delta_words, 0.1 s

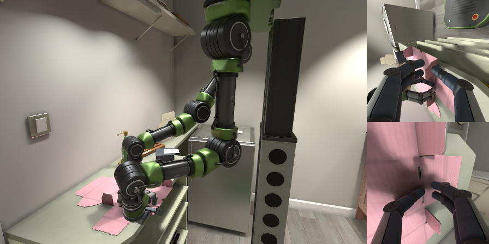R -239 515 747, -22 83 -51, -24 -55 -80, 12, tips 0 -15 145, 12 15 147, -12 15 147. L -124 463 650, 19 58 79, -29 80 -52, 14, tips 0 16 145, 12 -15 146, -12 -15 146. Base. Camera 540, 0 23 97, 100 0 0

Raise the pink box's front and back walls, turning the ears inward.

R right 3 up 4 away 6 tipaway 0 open 18t500482505i500500500m500500500 L left 1 down 1 open 1t500500500i500500500m500500500 B500500500
